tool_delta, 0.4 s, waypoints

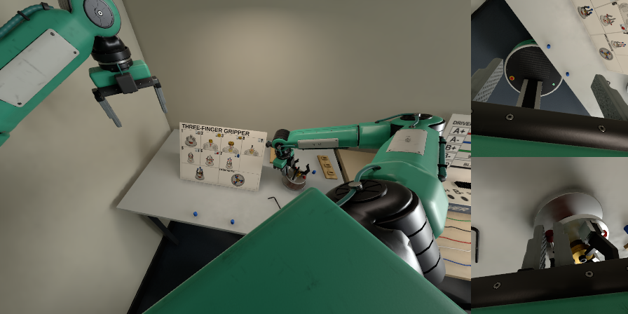R 250 632 481, 27 96 -8, 65 -12 75, 10. L -257 237 379, 0 100 0, 82 0 57, 110. Base. Camera 706, 0 73 68, 100 0 0

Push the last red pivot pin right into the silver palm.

R494501501500500501490 L500500500500500500500 B500500500
